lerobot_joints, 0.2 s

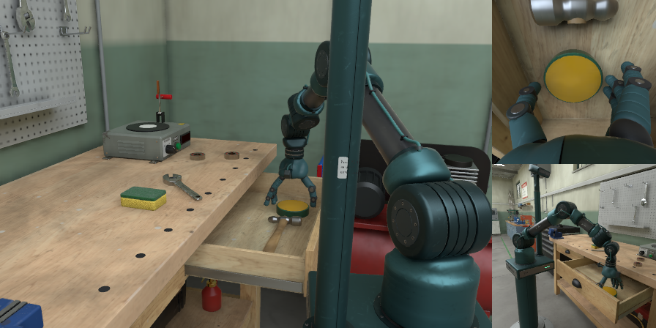R joints -20 55 77 0 49 -60, 667 240 43, 0 0 -100, 17 98 0, 109, tips 0 -67 144, 35 79 145, 12 60 147, -12 60 147, -35 82 144. Camera -709 246 562, 95 10 -28, 11 -99 1
{"j1.pos": -20.5, "j2.pos": 54.6, "j3.pos": 76.6, "j4.pos": 0.3, "j5.pos": 48.7, "j6.pos": -59.7, "grip.pos": 86, "thumb_x.pos": 0.0, "thumb_y.pos": -66.9, "thumb_z.pos": 143.9, "index_x.pos": 34.5, "index_y.pos": 78.7, "index_z.pos": 145.0, "middle_x.pos": 11.5, "middle_y.pos": 59.8, "middle_z.pos": 146.9, "ring_x.pos": -11.5, "ring_y.pos": 60.2, "ring_z.pos": 146.8, "little_x.pos": -34.5, "little_y.pos": 81.8, "little_z.pos": 143.6}

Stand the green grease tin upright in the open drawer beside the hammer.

{"j1.pos": -19.9, "j2.pos": 50.9, "j3.pos": 77.0, "j4.pos": 0.3, "j5.pos": 52.1, "j6.pos": -60.3, "grip.pos": 96, "thumb_x.pos": 0.0, "thumb_y.pos": -72.4, "thumb_z.pos": 144.4, "index_x.pos": 34.5, "index_y.pos": 93.4, "index_z.pos": 136.6, "middle_x.pos": 11.5, "middle_y.pos": 66.8, "middle_z.pos": 146.8, "ring_x.pos": -11.5, "ring_y.pos": 68.3, "ring_z.pos": 146.6, "little_x.pos": -34.5, "little_y.pos": 96.9, "little_z.pos": 133.8}
